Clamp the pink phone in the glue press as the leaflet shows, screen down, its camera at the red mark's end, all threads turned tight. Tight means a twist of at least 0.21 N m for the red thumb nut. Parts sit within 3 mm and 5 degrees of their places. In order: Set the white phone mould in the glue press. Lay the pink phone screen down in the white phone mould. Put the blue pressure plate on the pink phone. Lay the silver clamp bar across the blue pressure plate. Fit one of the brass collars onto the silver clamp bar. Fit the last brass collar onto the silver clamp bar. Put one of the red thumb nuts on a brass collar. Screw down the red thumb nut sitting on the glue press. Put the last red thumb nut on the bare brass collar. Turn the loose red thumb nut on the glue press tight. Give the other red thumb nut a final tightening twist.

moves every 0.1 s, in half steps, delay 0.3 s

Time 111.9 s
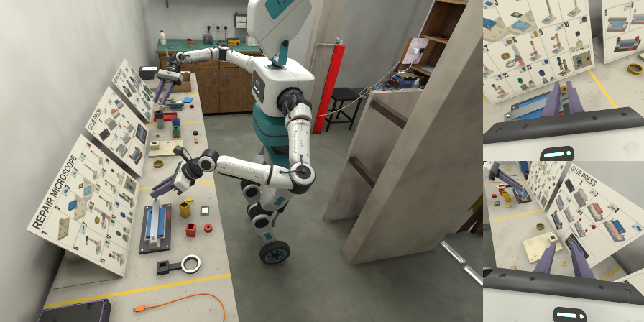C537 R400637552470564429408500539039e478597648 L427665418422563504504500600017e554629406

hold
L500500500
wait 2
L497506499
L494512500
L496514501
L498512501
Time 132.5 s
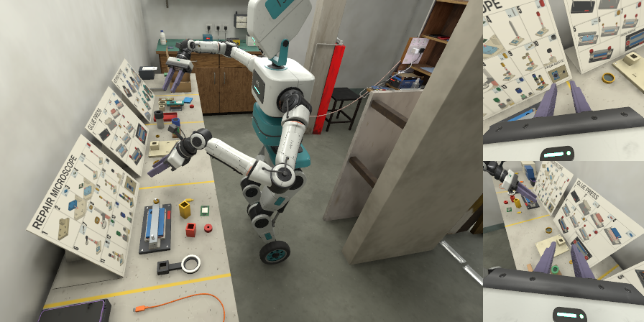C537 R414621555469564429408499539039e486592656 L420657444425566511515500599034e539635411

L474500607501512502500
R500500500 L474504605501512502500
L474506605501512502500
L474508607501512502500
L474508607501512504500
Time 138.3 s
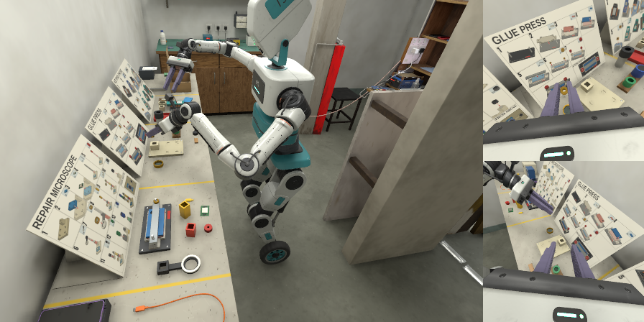C537 R415621555470564429408500539039e486592656 L407645486425560529536500593019e511638430

L526490393500490500500
L526494393500490500500
R500500500 L526496393500492500500
L528500392499492498500
L528504392499490498500
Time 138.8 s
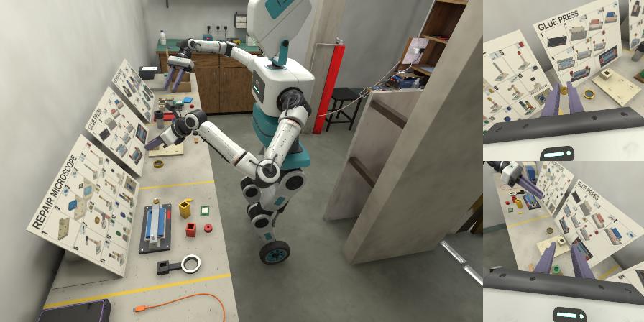C537 R415621555470564429408500539039e486592656 L415641457423560522528500596019e527634415

L526508393500490500500
L526512393500492500500
L526518393500492500500
L526524395498490501500
L525532397498490501500
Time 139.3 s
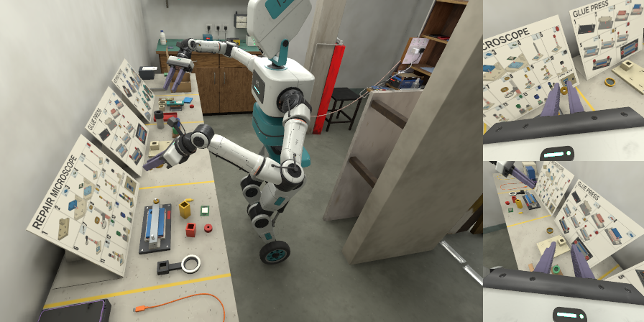C537 R415621555470564429408500539039e486592656 L423642426422560516520500598019e544627407

L524540400499490498500
L525548401499490498500
L523552404500490500500
L521550411500490500500
L521548422498492501500
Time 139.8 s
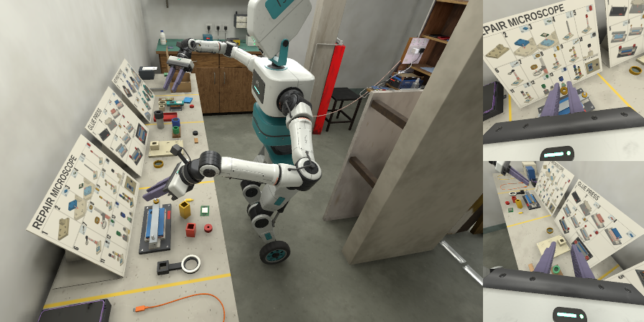C537 R415621555470564429408500539039e486592656 L430651397421561509512500599019e556623403

L515540444498494501500
L508532472
L501520491499498498500
hold
hold
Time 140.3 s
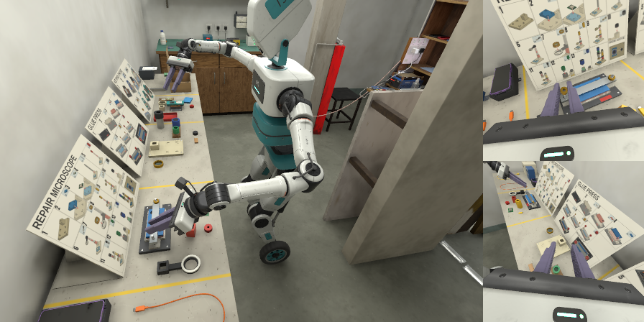C537 R415621555470564429408500539039e486592656 L436664377420560504505500600019e559625404

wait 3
L500500500
hold
hold
L498508501501500502500
L494516502
L496516501
L498512501
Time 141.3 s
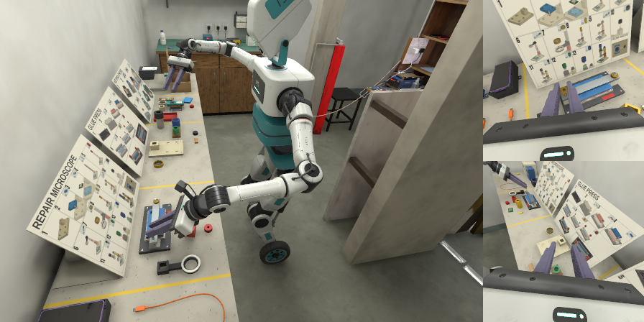C537 R415621555470564429408500539039e486592656 L436665377421561503505500600019e558626404

L500508500
L500506500
L500506500500500500500
hold
hold
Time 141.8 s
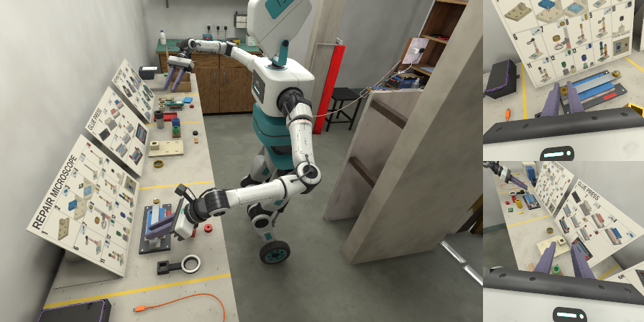C537 R415621556470564429408500539039e486592656 L435669377420560504505500600018e558628405

hold
hold
L502506499
L502514499
L502516499
L502514499
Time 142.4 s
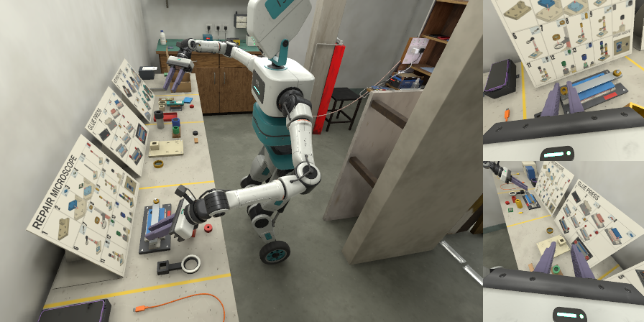C537 R415621555470564429408500539039e486592656 L435669377420560504505500600018e558628405

hold
hold
hold
hold
hold
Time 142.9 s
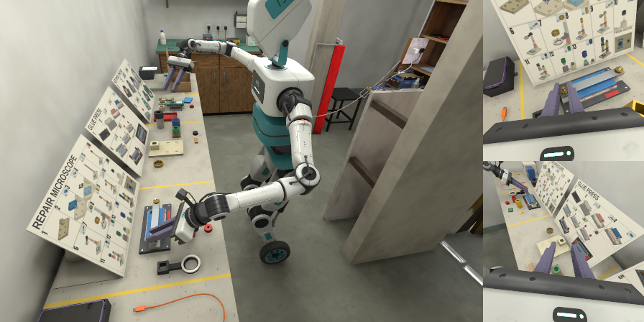C537 R415621555470564429408500539039e486592656 L435673377420560504505500600018e557630406

hold
hold
L500498500
hold
hold
hold
L500500500500500500517
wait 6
